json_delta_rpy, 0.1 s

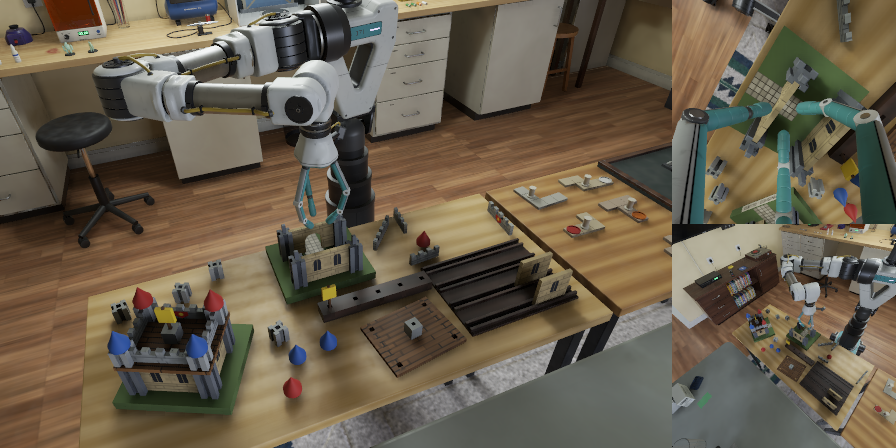R 357 -308 114, -2 -4 -100, 99 -10 -2, 34, tips 0 -23 200, 20 12 200, -20 11 199. Base. Camera 1082 -665 720, -69 38 -61, 51 86 -4

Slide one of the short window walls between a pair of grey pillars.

{"arm": {"position": {"x": 12.4, "y": 12.7, "z": 5.0}}}
